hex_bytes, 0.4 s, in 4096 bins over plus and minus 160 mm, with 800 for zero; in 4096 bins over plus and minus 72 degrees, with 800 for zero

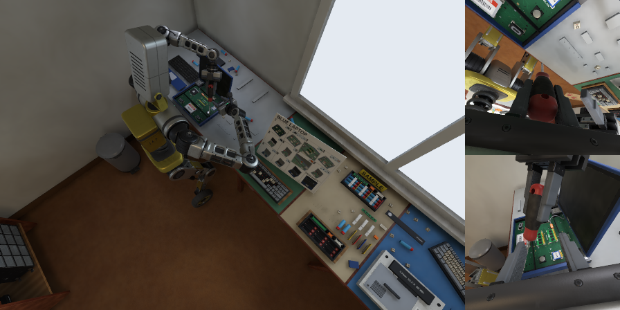R -108 1060 834, -57 38 73, 79 1 61, 51. L -155 1047 890, -13 80 -58, 97 -1 -23, 31. Base. Camera 1268, -2 91 41, 100 2 0

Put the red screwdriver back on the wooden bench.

80080080080080080089C85D7CE83C60E77C596CD0800800800
